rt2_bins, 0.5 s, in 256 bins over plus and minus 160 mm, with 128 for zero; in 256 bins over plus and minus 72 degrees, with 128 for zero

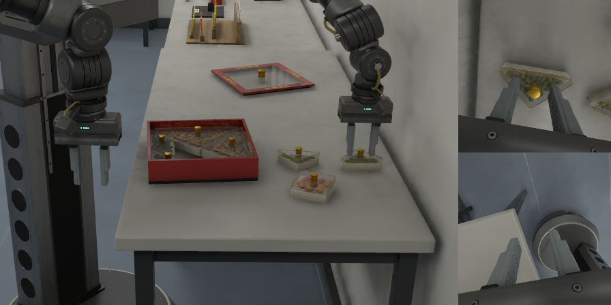R 426 -323 112, 0 0 -100, -81 -59 0, 38. L 667 257 44, 0 0 -100, -77 -64 0, 38. Base. Camera 1353 -1123 691, -56 73 -40, 79 62 2

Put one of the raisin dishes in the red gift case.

0 128 128 128 128 128 128 167 128 128 128 128 128 128 232 128 128 128
